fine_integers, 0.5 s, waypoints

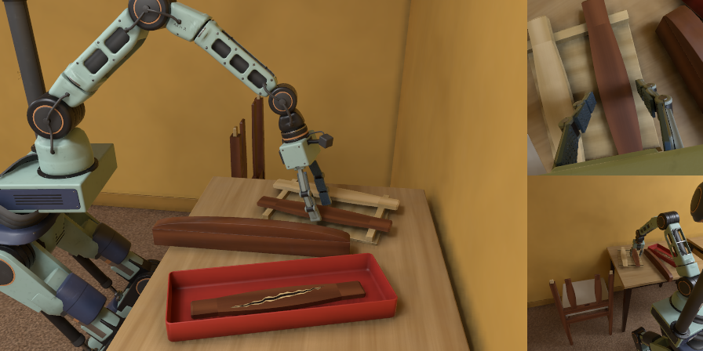R 677 -85 796, 32 -13 -94, -39 -92 0, 76. Base. Camera 560 -1117 1376, -2 90 -43, 100 1 -2
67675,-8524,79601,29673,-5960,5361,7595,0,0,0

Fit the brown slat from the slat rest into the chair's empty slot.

67919,-8756,78767,29733,-5996,5431,3201,0,8,0
